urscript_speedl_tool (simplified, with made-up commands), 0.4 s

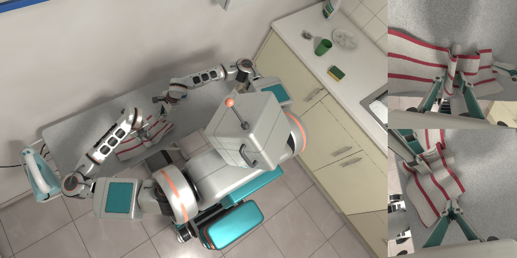R 27 1241 618, -27 95 -16, -52 0 86, 0. L -56 1237 506, 13 99 10, 82 -17 55, 34. Camera 2141, 15 90 41, 99 -17 0

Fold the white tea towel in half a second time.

right: speedl(in_tool([-0.008, 0.001, 0.000, 0.00, 0.00, 0.00]), a=5)
right: rq_move(254)
left: speedl(in_tool([0.000, 0.000, 0.000, 0.00, 0.00, 0.00]), a=5)
left: rq_move(196)
